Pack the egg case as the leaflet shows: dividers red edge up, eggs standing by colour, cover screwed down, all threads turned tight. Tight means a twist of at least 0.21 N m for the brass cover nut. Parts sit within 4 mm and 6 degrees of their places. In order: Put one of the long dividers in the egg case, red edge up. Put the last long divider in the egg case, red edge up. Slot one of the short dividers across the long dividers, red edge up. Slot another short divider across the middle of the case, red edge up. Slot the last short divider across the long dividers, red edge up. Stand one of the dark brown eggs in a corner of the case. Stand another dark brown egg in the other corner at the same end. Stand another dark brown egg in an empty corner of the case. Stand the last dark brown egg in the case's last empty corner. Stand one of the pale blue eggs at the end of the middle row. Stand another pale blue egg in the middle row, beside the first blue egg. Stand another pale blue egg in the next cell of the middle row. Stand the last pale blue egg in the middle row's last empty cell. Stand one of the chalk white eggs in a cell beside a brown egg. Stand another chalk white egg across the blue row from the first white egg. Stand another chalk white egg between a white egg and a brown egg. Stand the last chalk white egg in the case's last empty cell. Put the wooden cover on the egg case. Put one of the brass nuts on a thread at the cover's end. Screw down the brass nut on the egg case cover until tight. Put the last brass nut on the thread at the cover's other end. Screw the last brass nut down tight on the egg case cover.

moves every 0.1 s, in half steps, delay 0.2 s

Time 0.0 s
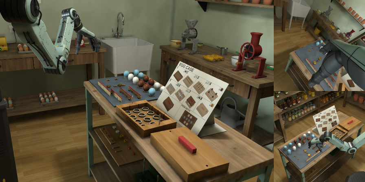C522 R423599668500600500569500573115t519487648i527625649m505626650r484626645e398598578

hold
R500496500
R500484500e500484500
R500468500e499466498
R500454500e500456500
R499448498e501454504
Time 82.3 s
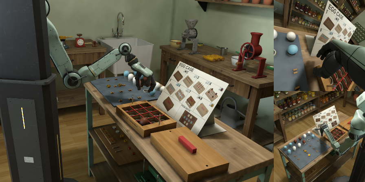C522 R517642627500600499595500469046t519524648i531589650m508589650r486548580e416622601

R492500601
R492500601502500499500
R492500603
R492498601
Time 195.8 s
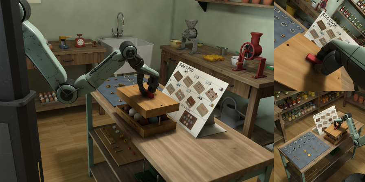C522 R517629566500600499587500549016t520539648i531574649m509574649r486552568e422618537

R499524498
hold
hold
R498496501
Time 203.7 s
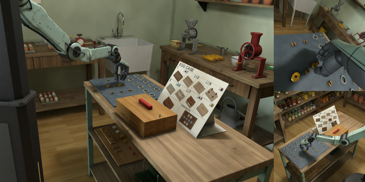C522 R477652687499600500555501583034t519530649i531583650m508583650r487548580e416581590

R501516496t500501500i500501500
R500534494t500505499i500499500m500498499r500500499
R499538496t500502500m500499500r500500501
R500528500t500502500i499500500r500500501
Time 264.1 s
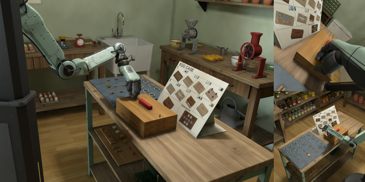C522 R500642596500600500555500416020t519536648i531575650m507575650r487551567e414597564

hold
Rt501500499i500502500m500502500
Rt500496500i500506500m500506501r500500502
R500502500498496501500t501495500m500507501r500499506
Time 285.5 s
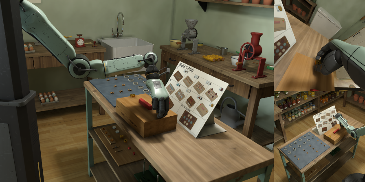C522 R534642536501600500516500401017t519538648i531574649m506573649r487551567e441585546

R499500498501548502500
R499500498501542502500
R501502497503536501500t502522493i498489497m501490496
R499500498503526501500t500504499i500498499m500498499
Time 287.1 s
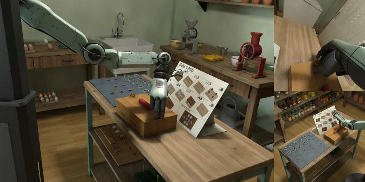C522 R534641536499600501486501401034t520529649i531582650m508582650r487549578e451575548

R498500501499438498500
R497500499499434498500
R499500498499430498500
R500502500500430500500
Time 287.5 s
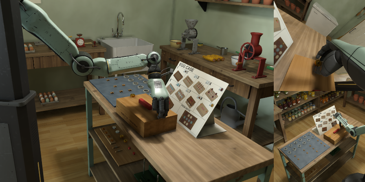C522 R534641536500600500531500405033t520530649i531582650m508582650r487548580e437589544

R500502500500430500500
R500502500501428497500
R498500501501428497500
R497500499502432499500
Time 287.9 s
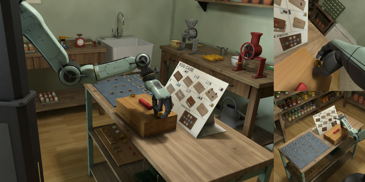C522 R534641536499600500577500436033t520530649i531582650m508582650r487548580e424598539

R499500498502436499500
R502502499502438499500
R502500499502438499500
R500502500502438499500
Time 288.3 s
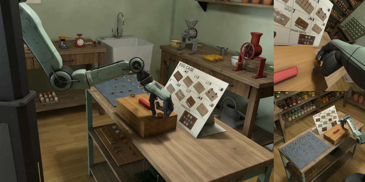C522 R534641536500600499599500487033t520530649i531582650m508582650r487548580e419601533

R500502500502438499500
R500500500503438501500
R502500499503436501500
R502500499503434501500
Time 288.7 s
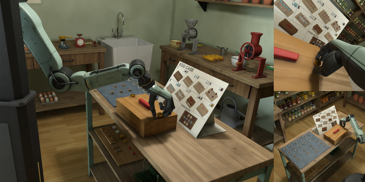C522 R534641536500600498596500529033t520530649i531582650m508582650r487548580e422600528

R502500499503432501500
R500500500503430501500
R500498500503428501500
R499498498503430503500
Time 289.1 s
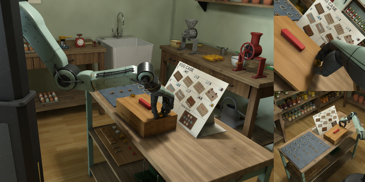C522 R534642536501600499563500578033t520530649i531582650m508582650r487548580e432593523

R500498500501434504500
R500498500501438502500t500503500i500498500m500498500
R500498500501446502500t500507500i500494500m500495500
R500498500501454502500m500495500
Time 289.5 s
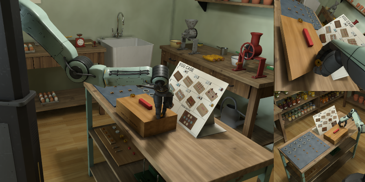C522 R534642536501600499523501597032t520530649i531582650m508582650r487548580e446581519

R500498500501458502500t500506500i500494500m500495500
R500498500501468502500t500501500i500498500m500495500
Rt500506498i500496499m500498499
R498498501500498500500t501519494i498490497m500492497r500501497
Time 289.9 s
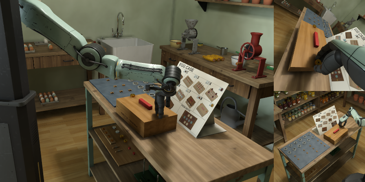C522 R534642536500600500492500600022t520536650i531576651m508576650r487548580e458567518

Rt503531489i498485495m500488494r500500496
Rt504536485i497482493m499484492
Rt505536484i497482493m499484492r500500497
R501498502500508500500t505537484i497481493m499483492r500500497
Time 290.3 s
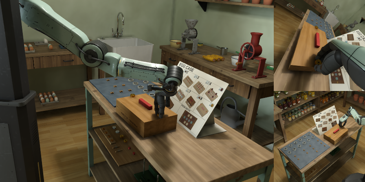C522 R534642536500600500491500600018t519538649i531574650m508575649r487548576e459566518

R501498502500524500500r500500497
R499496503500536500500r500501497
R499496503500540500500r500501497
R499498503500548500500
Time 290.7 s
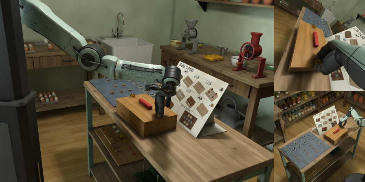C522 R534642536500600500506500600017t519539648i532574650m508575649r487549573e453574518

R499498503499558498500r500501497
R499496503499564498500
R501496502501568497500
R501498502501570497500t506537484r500501498
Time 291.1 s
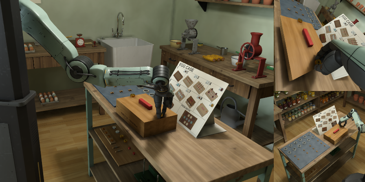C522 R534642536499600499547501588017t519539648i532574650m508575649r487550569e439587520

R501498502499572498500
R501496502500570500500
R501496502500568500500
R503498501499566498500
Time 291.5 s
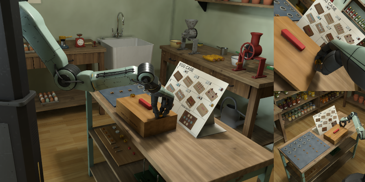C522 R533642536499600500588501547017t519539648i532574650m508575649r487551567e426597525

R503498501499562498500
R503496501497562499500
R503496501497562499500
R503496501499562498500
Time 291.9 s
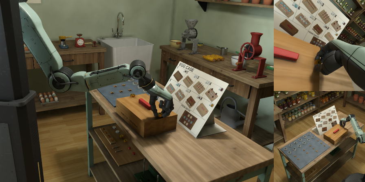C522 R533642536499600500600501500017t519539648i532574650m508575649r487551567e420600530

R503496501499564498500
R502496499498564501500
R504498499498566501500t507537484i496481493r500501500
R504498499498570501500
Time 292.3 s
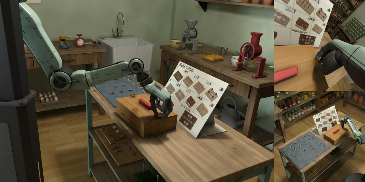C522 R533642536499600501591501459017t519539648i532574650m508575649r487551567e420600535

R502496499498572501500
R504496499498572501500
R504498499498570501500
R502496499498570501500
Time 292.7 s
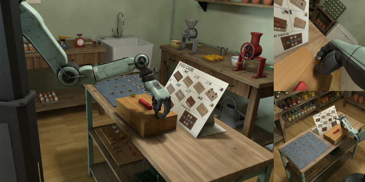C522 R533642536500600501557501418017t520538649i532574650m508574649r487552567e429595541

R503496497498568501500
R503498497498566501500
R501498497498560501500
R503498497501552502500
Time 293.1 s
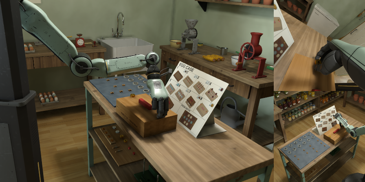C522 R534642537500600500509500400017t520538649i532574650m508574649r487552567e443584546

R503498497501546502500i495480492m500485493
R501496496500540500500t504529489i496485494m500488495
R501498496500530500500t501510497i499495498m500496498
R501498496501520502500t500500499i501500500m499500500
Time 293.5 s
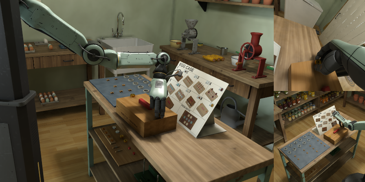C522 R534642536500600500474500404017t520538649i531574650m508574649r487552567e455570548

Rt501500500m500501500
Rt501500500i501501500m500501500
R499498498500500500500t501501500i500501500
Rt501500500i500504500m500503500
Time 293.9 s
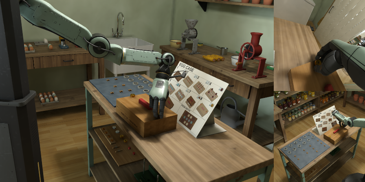C522 R534642536500600500465500406022t520534649i532575650m508576649r487552567e459564549

Rt501495499i500506500m500507500r500498503
Rt500494499i499506500r500497507
R500498500500492500500r500497508
R500500500500478500500t499499500m500501500r500498507
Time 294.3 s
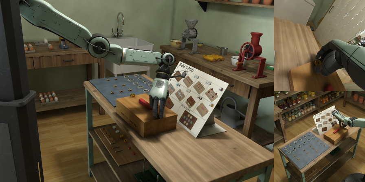C522 R534642536500600500465500406032t520531648i532581650m508582649r487550570e459564548

R498500501500466500500r500500506
R499500503500462500500r500500504
R498500501499456498500
R498502501499446498500
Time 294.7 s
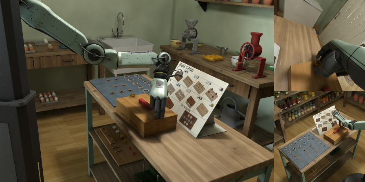C522 R534641536499600501487500401034t519529648i531582650m508583649r487548579e451575548

R498502501500438500500
R498500501500434500500
R497500499499430498500
R499500498499428498500
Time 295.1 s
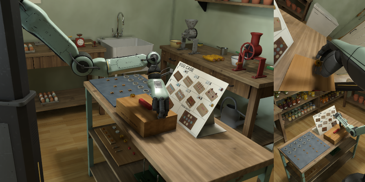C522 R534641536499600500533501405034t519529648i531582650m508583649r487548579e437589544

R500500500500430500500
R500502500502430499500
R500502500501430497500
R499500498501432497500
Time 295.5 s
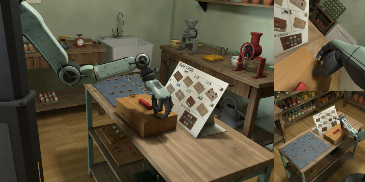C522 R534641536499600499577501437034t519530648i531582650m508583649r487548579e424598538

R499500498502434499500
R500502500502436499500
R502500499502438499500
R500502500502440499500
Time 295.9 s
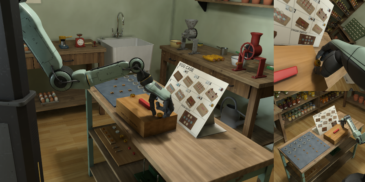C522 R534641536500600499599500489034t519530648i531582650m508583649r487548579e419601533

R500502500503440501500
R500500500503438501500
R502498499503436501500
R500502500503434501500
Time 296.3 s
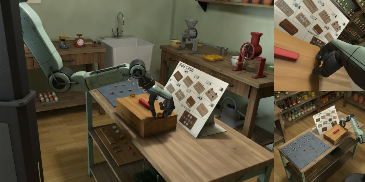C522 R534641536500600499595500530034t519530648i531582650m508583649r487548579e422599528

R500500500503432501500
R499500498503430501500
R502500499503428501500
R502498499503430503500
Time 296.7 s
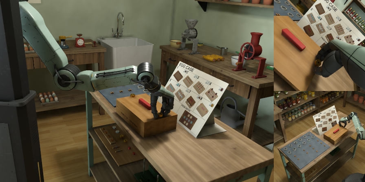C522 R534642536501600499562500578034t519530648i531582650m508583649r487548579e432593522

R500498500501434504500
R500498500501438502500t500501500i500498500
R500498500501446502500t500504500i500495500m500496500
R500496500501456502500t500508500i500491500m500492500
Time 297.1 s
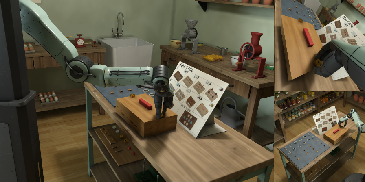C522 R534642536501600499522500598034t519530648i531582650m508583649r487548579e447580519

R498498501501460502500t500510500i500495500m500490500
R498498501500468500500t500503500m500496500
Rt500499500i499498499m500501500
Rt501512496i499491497m500495497r500500499
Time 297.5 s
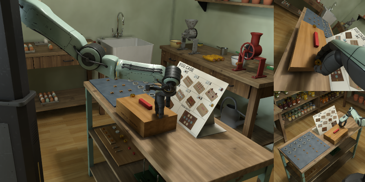C522 R534642536501600500491500600022t520536649i531577650m508576650r487548579e458567518

Rt503527490i498485495m500488494r500500496
Rt503528490i498485495
Rt503524492i498487496m500489496r500500496
R500498500500508500500t503527490i497485495m499487495r500500497
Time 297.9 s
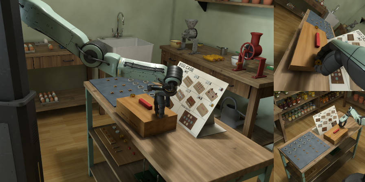C522 R534642536501600500491500600018t519537648i531574649m508575649r487548576e458567518

R500498500500526500500r500500497
R498498501500538500500t504527490r500501497
R498498501500542500500r500501497
R500498500500550500500t504531488i497484494m500486494r500501497
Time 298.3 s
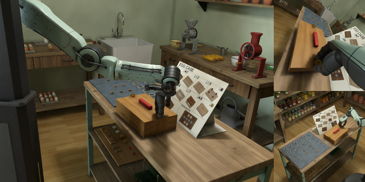C522 R534642536500600500507500600018t519537648i531574650m507574649r487549572e452574518

R500498500500558500500t505534486i497482494m500485493r500501497
R498498501499562498500
R498498501499566498500r500501498
R500498500500570500500r500502499
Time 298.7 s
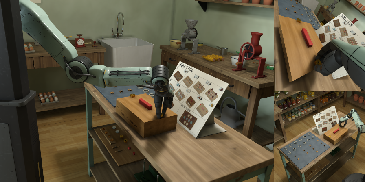C522 R534642536500600500548501588018t519538648i531574650m508574649r487550569e439588520

R501498502500570500500
R499498503499568498500
R500498500499566498500
R501498502499564498500
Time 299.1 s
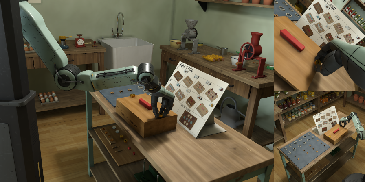C522 R534642536500600500589500545017t520538648i532574650m508574649r487552568e426597525

R501498502498562501500
R500498500498562501500
R500498500498560501500
R501498502498560501500
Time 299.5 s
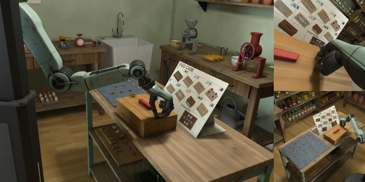C522 R534642536500600501600500504017t520538648i532574650m508574649r487552568e419601530

R501498502498562501500
R502498499498564501500
R502498499498566501500
R502498499498570501500
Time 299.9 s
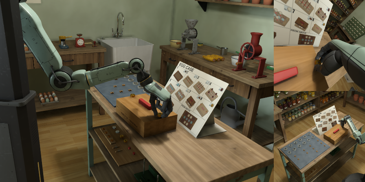C522 R534642536500600501591500458018t520537648i532574650m508574649r487552568e420600535

R502498499498570501500
R502498499499570503500
R502498499499570503500
R502498499499570503500
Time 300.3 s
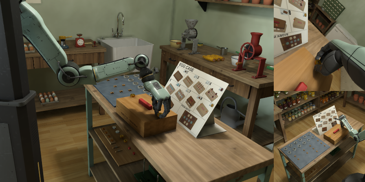C522 R534642536501600501557500418017t520537648i532573650m508574649r487552568e429595541

R502498499499568503500
R501498497499564503500
R501498497501560502500
R501498497501552502500
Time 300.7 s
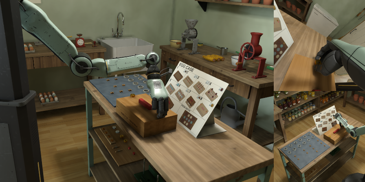C522 R534642536501600500508500400017t519537648i531573650m508574649r487552568e443583546

R501498497501544502500
R501498497501540504500t504525492i497488496m499489496
R501498497501530504500t501507498i499496499m500497499
R499498498501518502500t500499500i500501500m501500500
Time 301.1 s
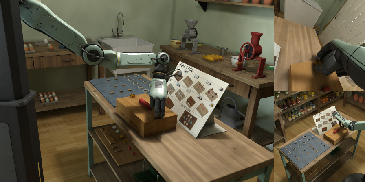C522 R534642536501600500473500404018t519537648i531573650m508574649r487552568e455569548

Rm500501500
Rt501500500i500501500
Rt501500500i500501500m500501500
Rt501498499i500503499m500503499
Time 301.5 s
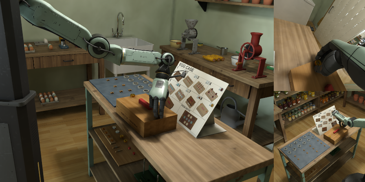C522 R534642536501600500465500406022t518534648i531575650m508576649r487552568e459565549

Rt501495500i500508500m500507500r500498504
R499500498500490500500t501495500r500497507
R500500500500474500500t500497501i500504501m500503501r500497508
R498502501500466500500i499501500r500499506
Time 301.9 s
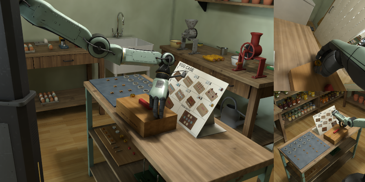C522 R534642536500600500468500405033t519530648i531582650m508582649r487550571e457566548

R496500501500464500500t500501500r500499505
R498500501500456500500
R500500500500446500500r500500502
R498502501500440500500
